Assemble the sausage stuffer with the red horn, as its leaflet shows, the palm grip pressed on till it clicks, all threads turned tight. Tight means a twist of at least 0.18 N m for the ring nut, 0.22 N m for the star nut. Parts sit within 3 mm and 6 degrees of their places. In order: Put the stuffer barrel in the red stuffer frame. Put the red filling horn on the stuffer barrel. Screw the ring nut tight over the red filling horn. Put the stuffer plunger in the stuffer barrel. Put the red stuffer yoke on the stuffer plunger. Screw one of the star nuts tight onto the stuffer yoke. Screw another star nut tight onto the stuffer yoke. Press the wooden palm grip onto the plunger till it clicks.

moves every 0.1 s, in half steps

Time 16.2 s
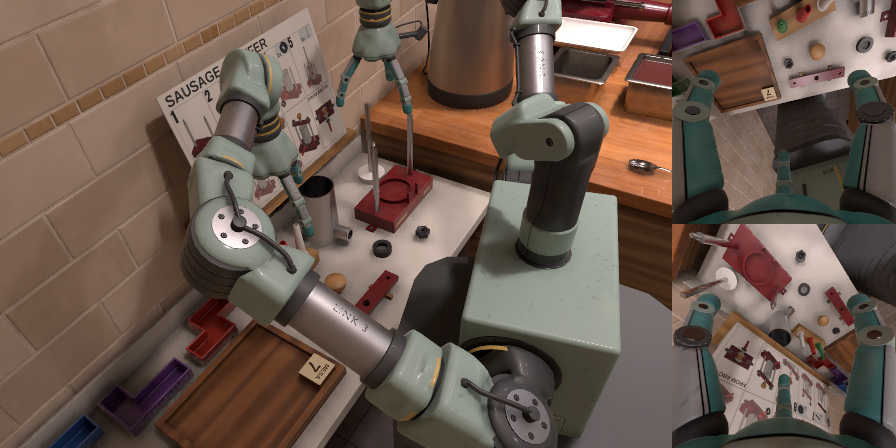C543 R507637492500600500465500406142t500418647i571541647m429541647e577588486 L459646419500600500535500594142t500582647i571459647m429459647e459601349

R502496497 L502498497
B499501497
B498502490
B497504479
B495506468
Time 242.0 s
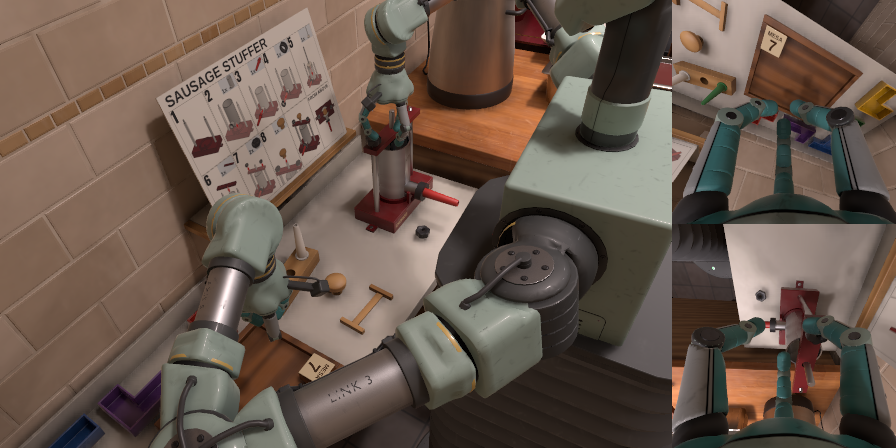C543 R512659488498600498453501588049t500467646i528516646m472516646e578585514 L455668375493599513534515407017t500517646i514491646m486492646e456623298

R522512474501430503500
R521514476501430503500
R520516477501430503500
R518518481501432503500
R517520482501432503500
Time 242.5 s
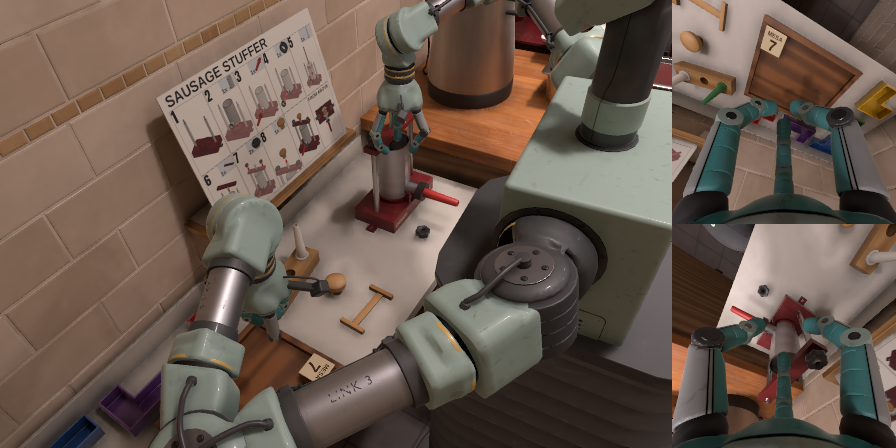C543 R516663482497600497412499548049t500467646i528516646m472516646e580591516 L455668375493599513534515407017t500517646i514491646m486492646e456623298

R516522484501432503500
R516524484501430503500
R514526486501430503500
R513528487502430504500
R512532489502432504500
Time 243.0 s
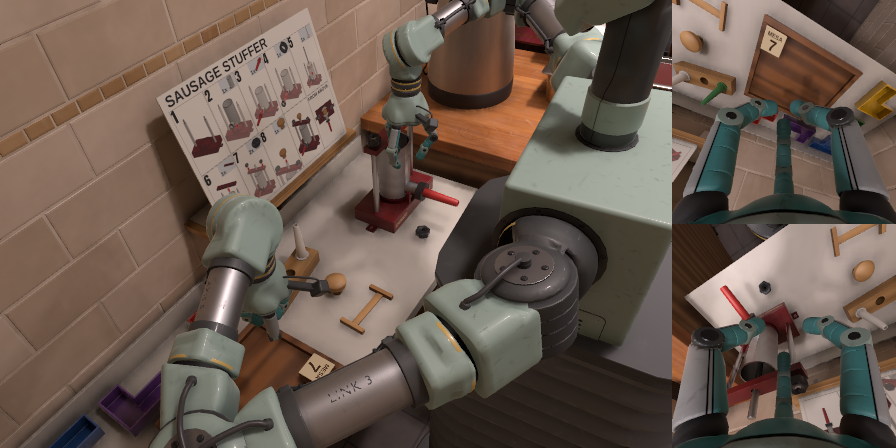C543 R519669479497600496400497499049t500467646i528516646m472516646e580598518 L455668375493599513534515407017t500517646i514491646m486492646e456623298

R514534490503432502500
R513536492503432502500
R513538494503430502500
R512542496503430502500
R512546496503430502500
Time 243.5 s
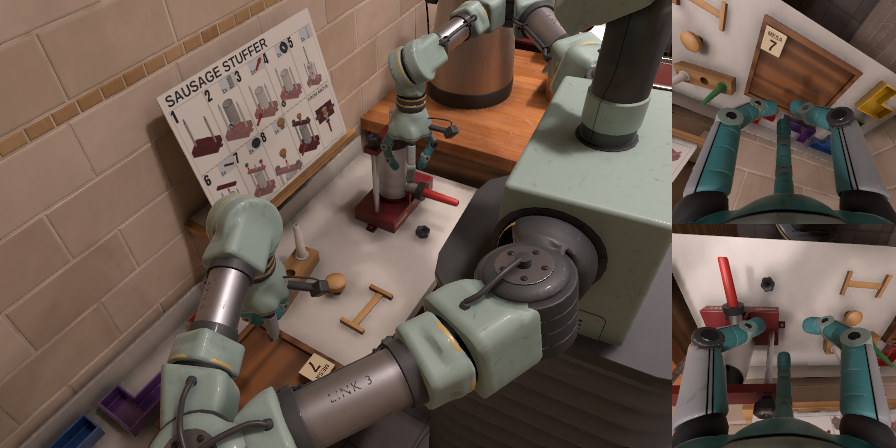C543 R521677478497600496414496450049t500467646i528516646m472516646e580606519 L455668375493599513534515407017t500517646i514491646m486492646e456623298

R513548499503432502500
R513550499503432502500
R513554502502432501500
R515558503502430501500
R516562506504430501500
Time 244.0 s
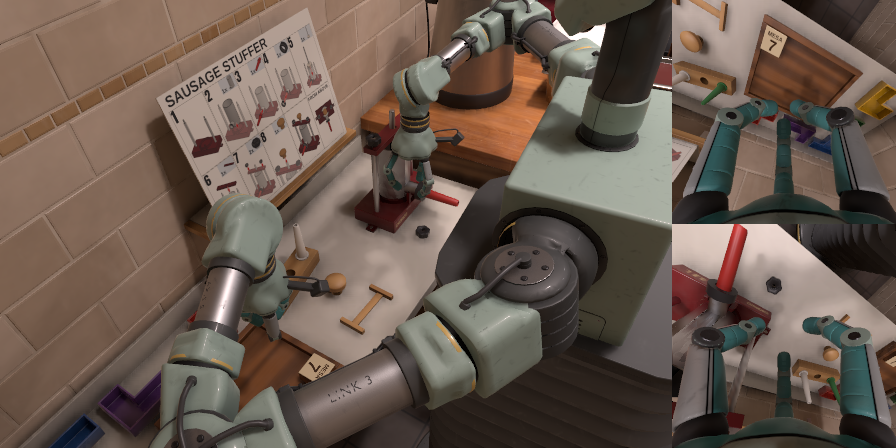C543 R524689478498600497450496414049t500467646i528516646m472516646e581616520 L455668375493599513534515407017t500517646i514491646m486492646e456623298

R517564504504430501500
R517568507504430501500
R519572508503432499500
R519576511503432499500
R519574511503436499500
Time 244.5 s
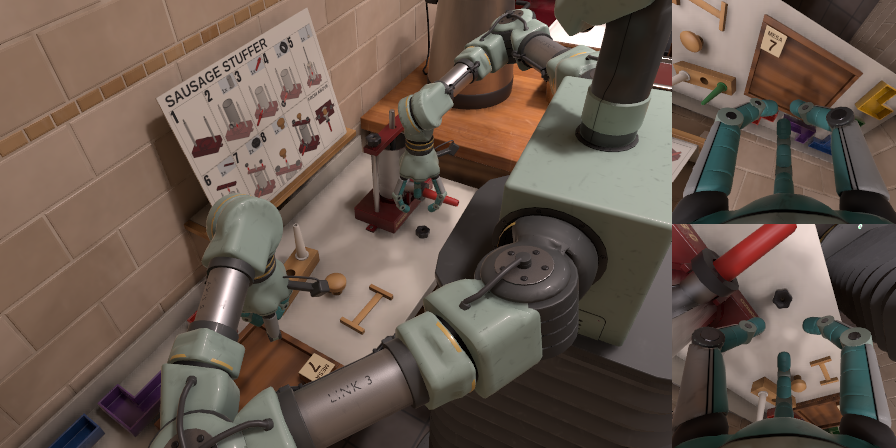C543 R527704480499600499499499400049t500467646i528516646m472516646e583627519 L455668375493599513534515407017t500517646i514491646m486492646e456623298

R518566509503444499500
R514552507502456501500
R511538505502468501500
R508524503502480501500
R506512502
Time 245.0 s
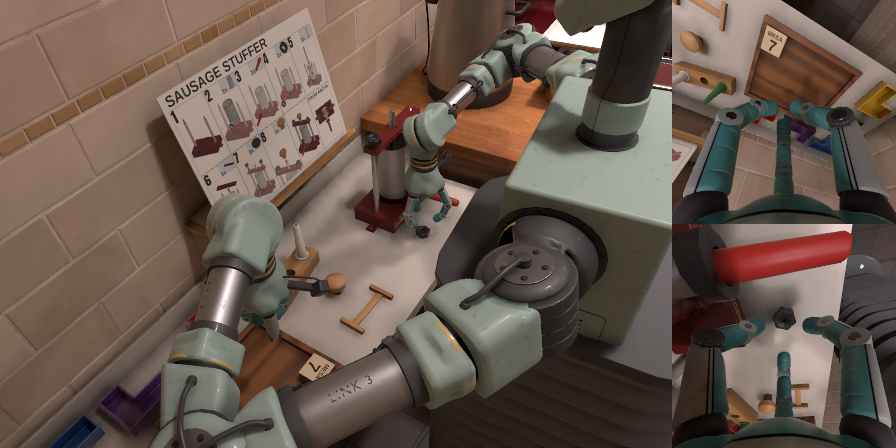C543 R530715482500600500530500405049t500467646i528516646m472516646e585634518 L455668375493599513534515407017t500517646i514491646m486492646e456623298

R503504499500496500500
R503500499500498500500
hold
hold
R502512497
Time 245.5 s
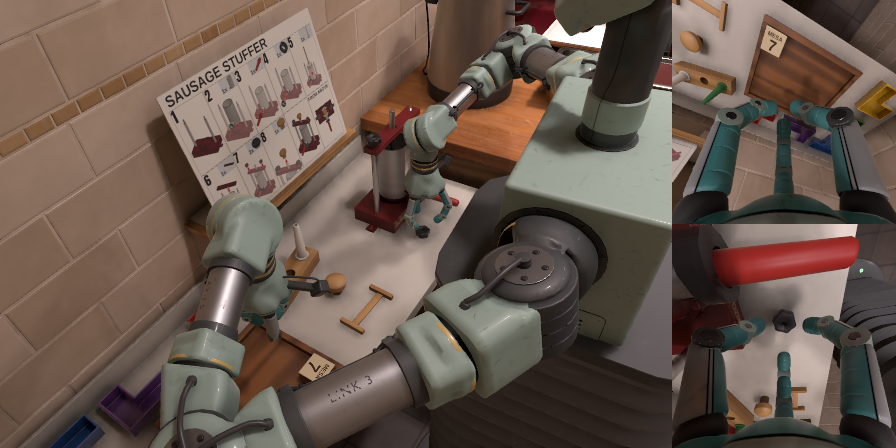C543 R530716482500600500532500405049t500467646i528516646m472516646e585634518 L455668375493599513534515407017t500517646i514491646m486492646e456623298

R502528497
R502542497
R503546499
R503538499
R503528499
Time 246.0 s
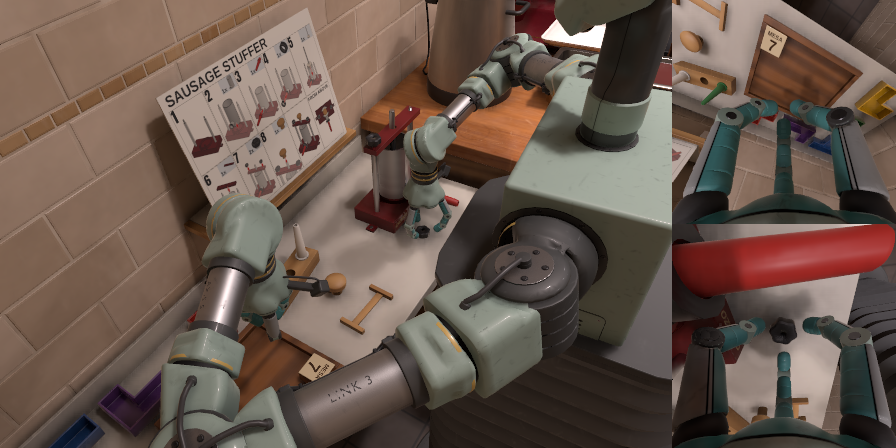C543 R530724482500600500532500405049t500467646i528516646m472516646e585639517 L455668375493599513534515407017t500517646i514491646m486492646e456623298

R501516498
R501510498
hold
hold
hold
Rt500503500i497498500m503498500
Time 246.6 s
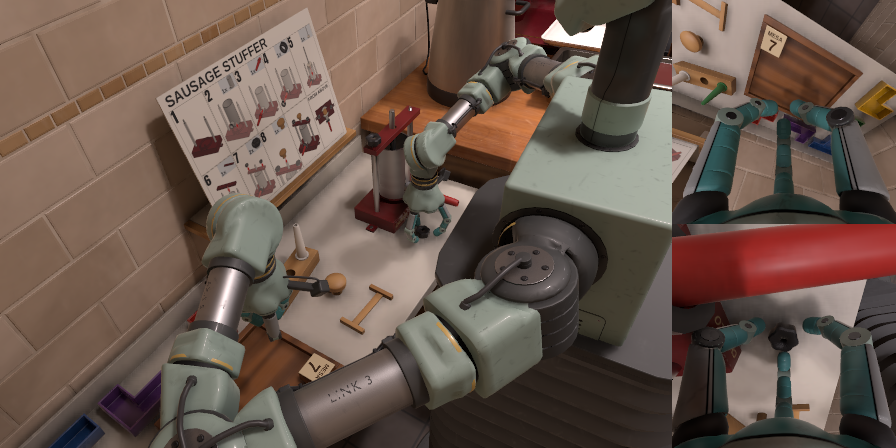C543 R530727482500600500532500405049t500467646i528516646m472516646e584640517 L455668375493599513534515407017t500517646i514491646m486492646e456623298

Rt500511500i490494500m510495500
Rm510495500
Rt500511500i490494500m510494500
Rt500501500i497498499m503498499
Rt500508496i488493494m511493494
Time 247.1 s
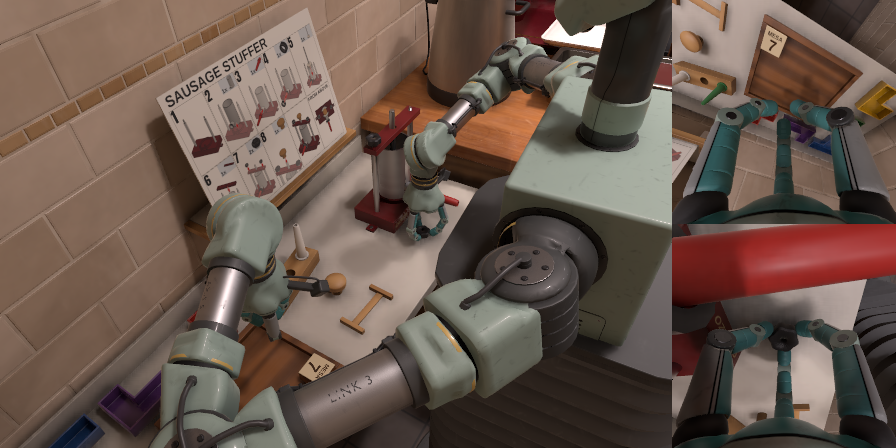C543 R530727482500600500532500405030t500477647i520512647m480512647e584640517 L455668375493599513534515407017t500517646i514491646m486492646e456623298

Rt500516491i479488487m521488487
Rt500521489i475486484m525486484
R501494498t500520490m524486485
R503484499t500519491
R503472499
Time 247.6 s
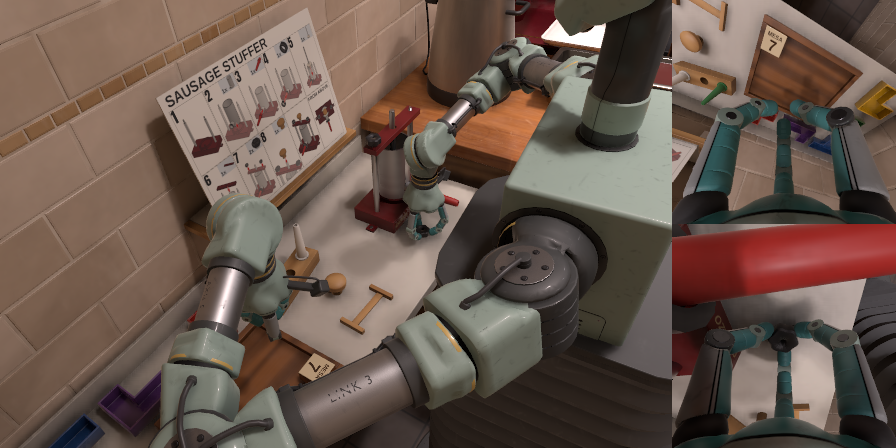C543 R530727482500600500532500405027t500478645i519511646m482511646e584640517 L455668375493599513534515407017t500517646i514491646m486492646e456623298

R503462499
R501458498
R501464498
R501472498
R501482498
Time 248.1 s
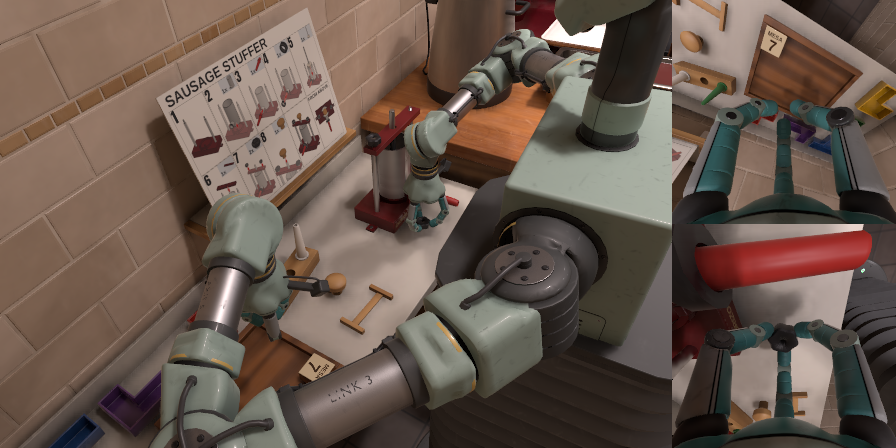C543 R530720482500600500532500405027t500478646i519511646m482511646e585636518 L455668375493599513534515407017t500517646i514491646m486492646e456623298

R501488498
hold
hold
hold
R503480499501494496500
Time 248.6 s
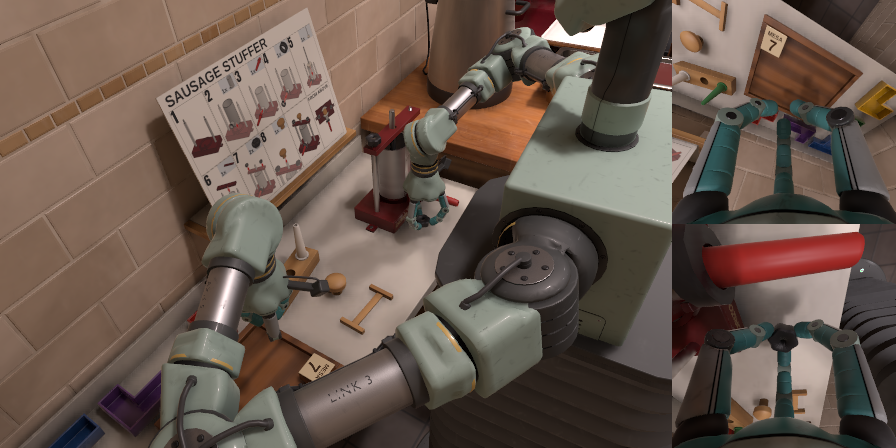C543 R530718481500600500532500405027t500478646i519511646m482511646e585635518 L455668375493599513534515407017t500517646i514491646m486492646e456623298

R505458503502486489500
R507426507503476481500
R509402511504466476500
R512382518502458472500
R515374524498452470500
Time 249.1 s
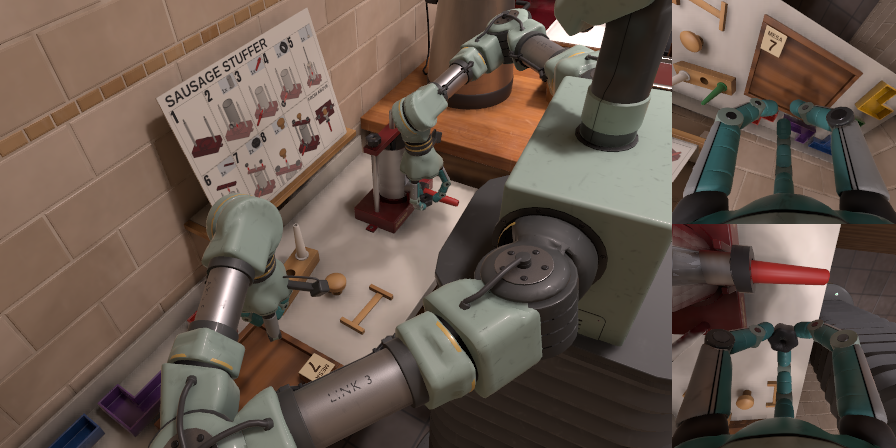C543 R532701484514599503552495414027t500478646i519511645m482511646e581625519 L455668375493599513534515407017t500517646i514491646m486492646e456623298

R518372534496448471500i477486486m523485486
R522374543493446471500
R522378553490444476500
R521384565486442481500
R517394579483438489500
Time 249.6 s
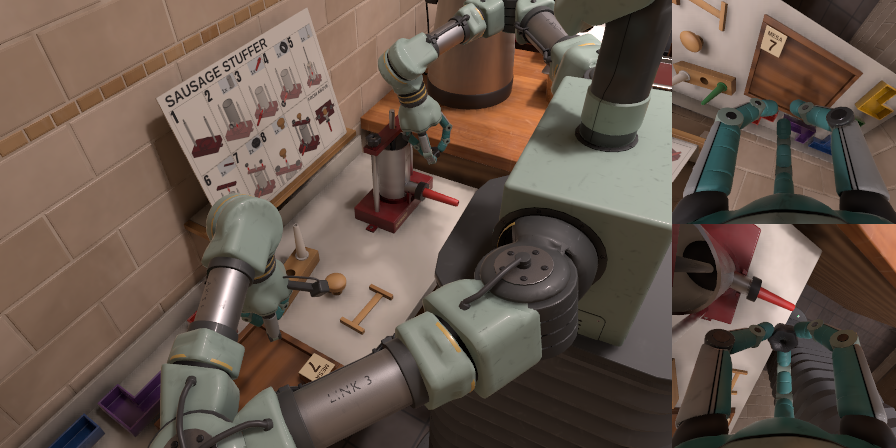C543 R536675495529596506579479443027t500478646i519510645m482511646e582609520 L455668375493599513534515407017t500517646i514491646m486492646e456623298

R512406590481436497500
R501424602481436507500
R492440608481438514500
R482462613483440522500
R474478610485446526500
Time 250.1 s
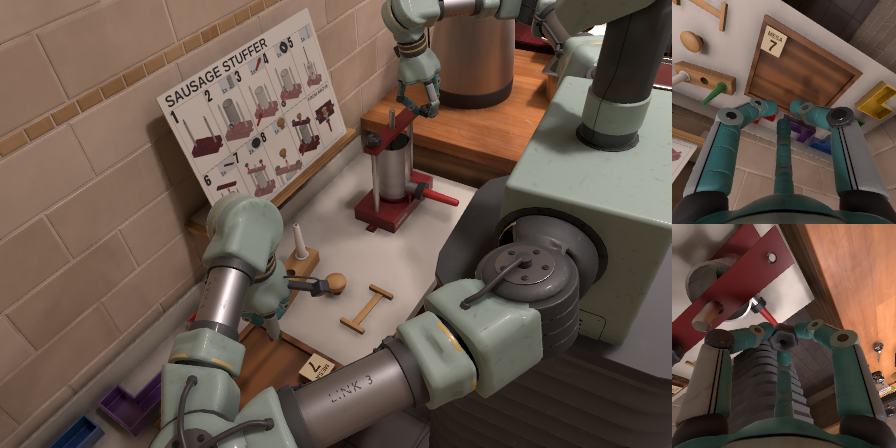C543 R534661517519598503598482487027t500478646i519510645m482511646e593607520 L455668375493599513534515407017t500517646i514491646m486492646e456623298

R469492597488454528500
R469498578492464526500
R475502555495474521500
R480502537499482516500
R487500520501490510500
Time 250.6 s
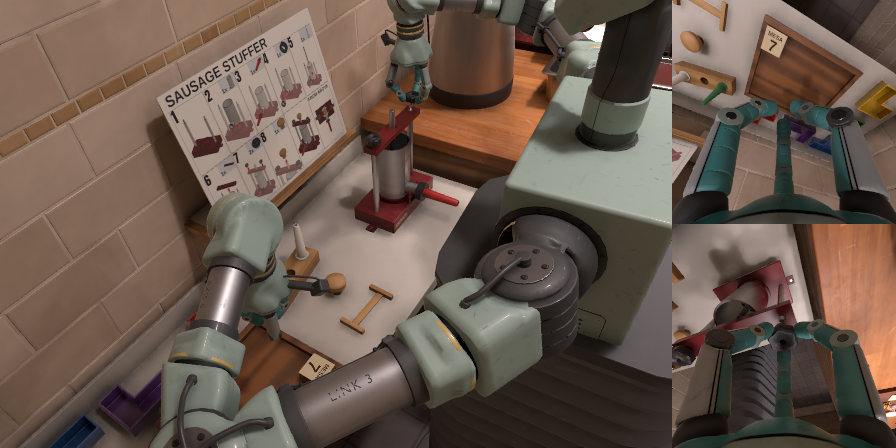C543 R528662532503600500599497510027t500478646i519510645m482511646e596614521 L455668375493599513534515407017t500517646i514491646m486492646e456623298

R493498510501494506500
hold
hold
R501498498
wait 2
R502504497499500502500
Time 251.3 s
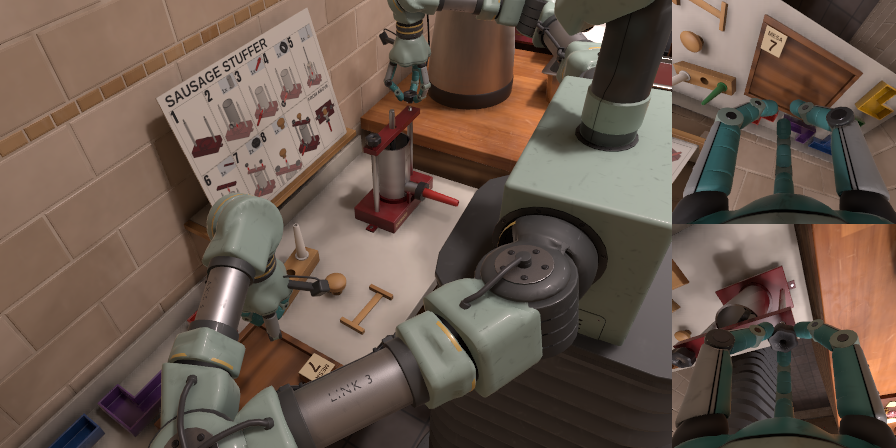C543 R527662533501600501599499512027t500478646i519510645m482511646e596615521 L455668375493599513534515407017t500517646i514491646m486492646e456623298

R502510494
R503514495
R501514496499500502500
R501512498
hold
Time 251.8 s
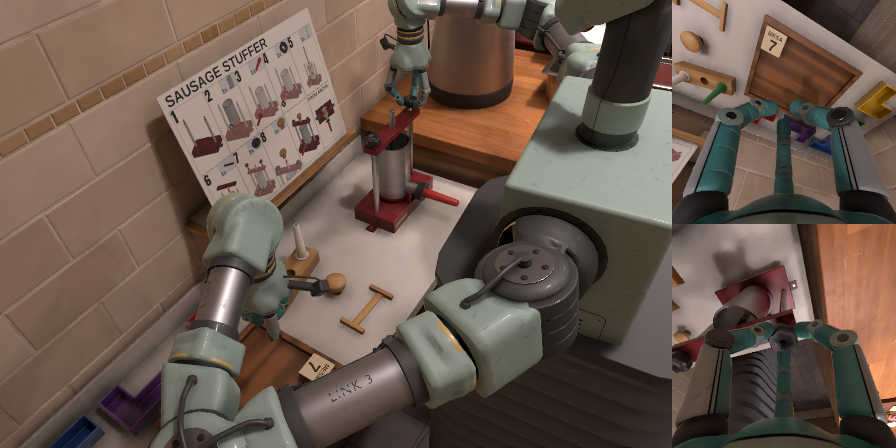C543 R527665533500600500599500512027t500478646i519510645m482511646e596616521 L455668375493599513534515407017t500517646i514491646m486492646e456623298

R499502497
R501500496
R502500494
R503498495
R505498496
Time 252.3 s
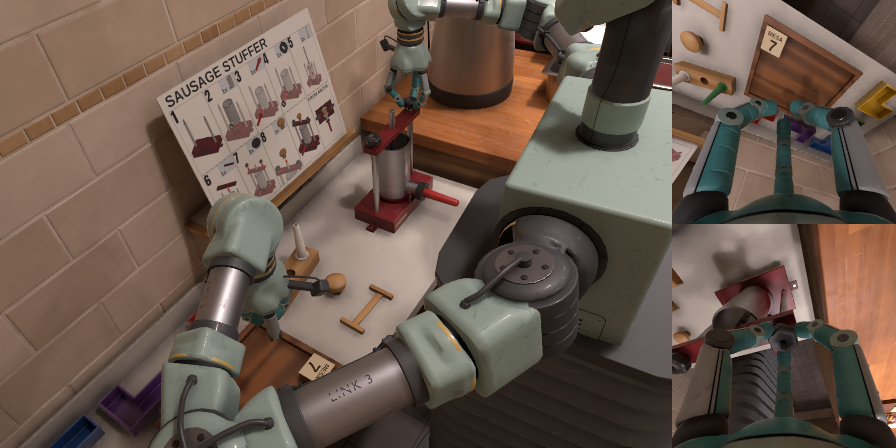C543 R527666533500600500599500512027t500478646i519510645m482511646e597617521 L455668375493599513534515407017t500517646i514491646m486492646e456623298

R506498499
R503498499
R502500501
R501502498
R502504497
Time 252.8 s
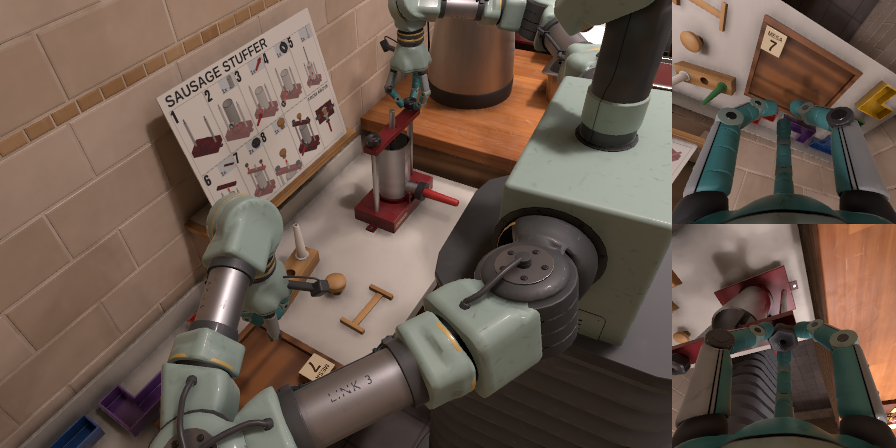C543 R527666533500600500599500512027t500478646i519510645m482511646e597617521 L455668375493599513534515407017t500517646i514491646m486492646e456623298

hold
hold
hold
R502502497500518500500
R502502497500540500500
R502502497500570500500
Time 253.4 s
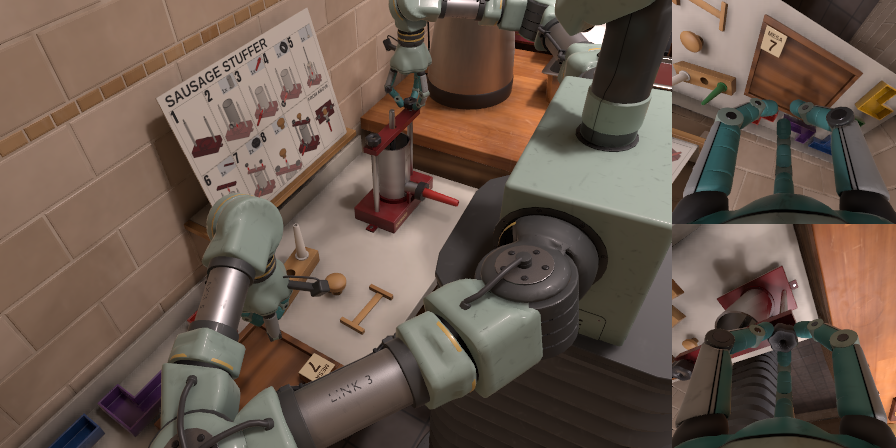C543 R528666533499600500600501503027t500478646i519510645m482511646e597617521 L455668375493599513534515407017t500517646i514491646m486492646e456623298

R502502497500596500500
R501502496498620499500t500519490m522484485
R501502496498636499500
R499502497498646499500
R499502497500648500500
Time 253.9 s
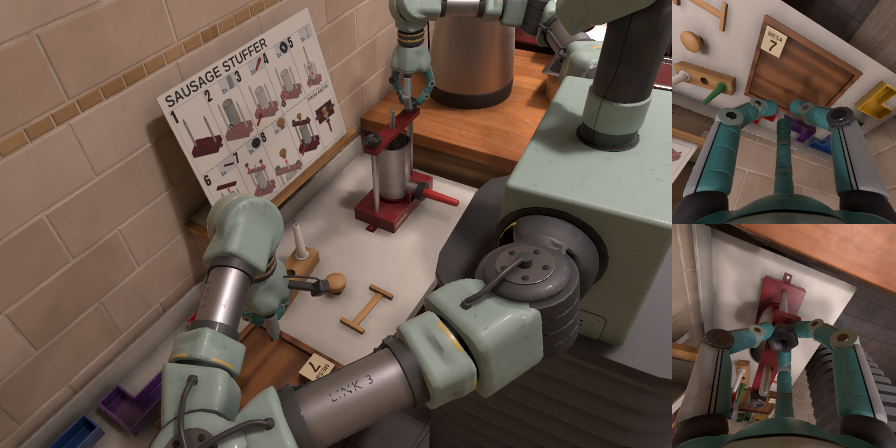C543 R527667532499600500560500420027t500478645i519510645m482511645e597614521 L455668375493599513534515407017t500517646i514491646m486492646e456623298

R499502497500650500500
R499502497498650499500
R498502499498650499500
R498502499498648499500e494476498
R498502499500648500500m521484486
